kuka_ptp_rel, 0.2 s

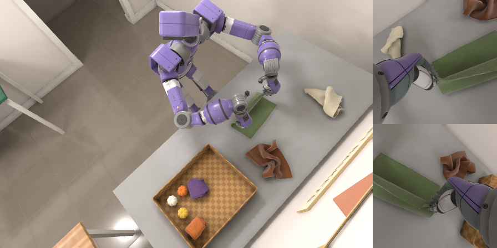R joints 96 38 -60 97 65 -102 57, 516 -145 105, -47 5 -88, 88 -10 -47, 0, tips 13 38 126, 21 52 126, 3 51 126, -13 47 122. L joints 98 28 -63 91 63 -102 60, 530 87 104, -47 -5 -88, -87 -10 48, 0, tips 15 -46 122, 22 -58 125, 4 -52 123, -12 -52 121. Torso joints 385. Base. Camera 818 -632 1311, -40 22 -89, 76 62 -19

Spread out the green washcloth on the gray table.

R: PTP_REL {A1 -0.34, A2 -2.79, A3 -0.32, A4 -7.82, A5 -0.81, A6 0.79, A7 1.32}
L: PTP_REL {A1 -0.19, A2 -3.21, A3 -0.10, A4 -8.56, A5 -0.84, A6 1.11, A7 1.11}
L: SET_index({index_x 0.4, index_y 1.1, index_z 0.1})
L: SET_ring({ring_x 0.0, ring_y 1.0, ring_z 0.0})
